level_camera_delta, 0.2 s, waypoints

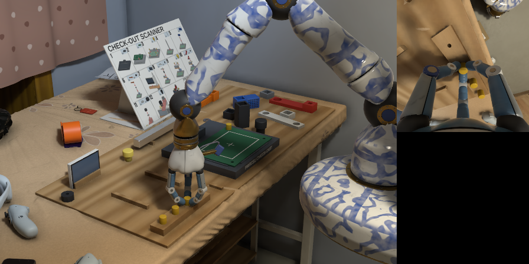R -33 786 1309, 0 100 0, -6 0 -100, 11, tips 0 -13 146, 12 7 146, -11 7 146. Base. Camera 829, 0 42 91, 100 1 0

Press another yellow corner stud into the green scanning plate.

R501491501500501500489t500518490i477487484m524486483
